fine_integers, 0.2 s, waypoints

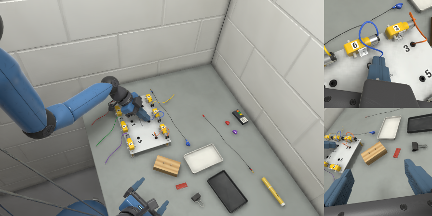R 375 -49 163, 67 50 -55, 47 -86 -20, 94. L 487 305 60, 56 -40 -72, -58 -81 0, 0. Base. Camera 238 -298 983, 29 54 -79, 92 -38 8
37514,-4938,16283,-24084,-4775,-12021,9400,48675,30474,5952,25902,-8316,10405,0,0,0,0

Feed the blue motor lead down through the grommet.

37532,-4937,16280,-24085,-4774,-12019,9400,48653,30481,5914,25892,-8311,10404,1300,-17,-1,0
